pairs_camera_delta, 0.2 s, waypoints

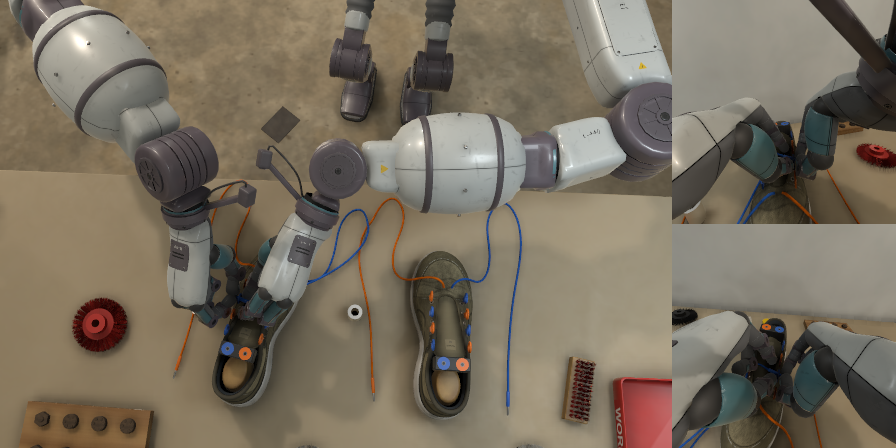R -164 114 947, 35 39 85, -42 88 -23, 0, tips 25 49 133, 28 65 135, 9 55 80. L -132 119 926, -52 52 68, 1 -79 61, 3, tips 21 -41 153, 24 -76 156, 9 -55 92. Base. Camera 1023, -1 -27 -96

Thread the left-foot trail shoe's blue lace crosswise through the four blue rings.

R: position x=+0 y=+0 z=+0 thumb thumb_x=+1 thumb_y=+4 thumb_z=-2 index index_x=+1 index_y=-4 index_z=-3 middle middle_x=+0 middle_y=+1 middle_z=-2 | L: position x=+0 y=+0 z=+0 grip=+1 thumb thumb_x=+1 thumb_y=+1 thumb_z=+0 index index_x=-1 index_y=+0 index_z=-1 middle middle_x=+0 middle_y=+0 middle_z=+0 | base forward=+0 left=+0 turn_left=+0.0
